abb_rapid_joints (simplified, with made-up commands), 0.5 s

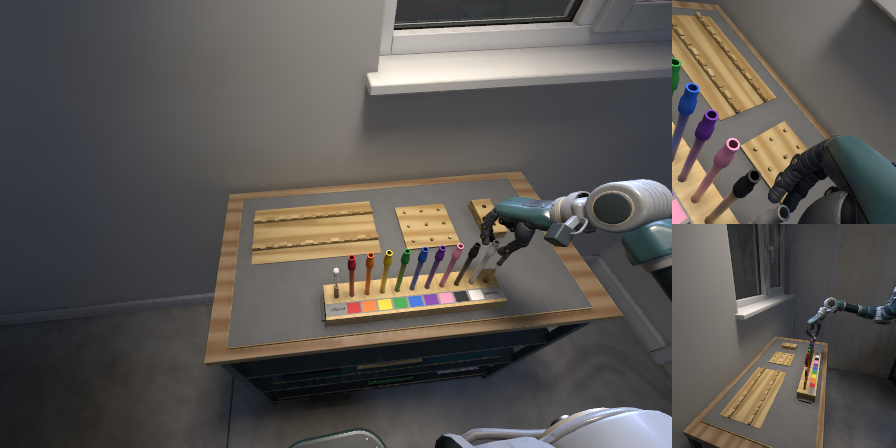R joints -25 60 31 112 78 -69 -14, 406 -397 210, -5 6 -100, 94 34 -3, 17, tips 15 31 124, 24 63 126, 6 63 125, -10 41 64, -22 39 58. Torso joints 822. Base. Head -10 52. Camera 125 -19 717, 61 -10 -79, -17 -98 0
MoveAbsJ [-24.8,59.9,30.8,112.4,77.6,-68.9,-14.1], v10, fine, tool0;
g_MoveTo 16.9;
Set_thumb [15.2,30.9,124.2];
Set_index [23.5,62.6,125.5];
Set_middle [6.3,62.9,125.4];
Set_ring [-10.0,40.6,63.9];
Set_little [-21.7,39.3,58.0];
Set_torso [822.4];
Set_base [0.0,0.0,0.0];
Set_head [-10.1,52.0];

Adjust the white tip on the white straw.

MoveAbsJ [-25.6,60.4,31.0,114.4,74.6,-68.8,-12.6], v20, fine, tool0;
g_MoveTo 17.3;
Set_thumb [15.2,31.0,124.2];
Set_index [23.5,62.7,125.5];
Set_middle [6.2,63.5,125.3];
Set_ring [-10.0,40.6,65.2];
Set_little [-21.1,39.5,59.2];
Set_base [0.0,-0.1,0.0];
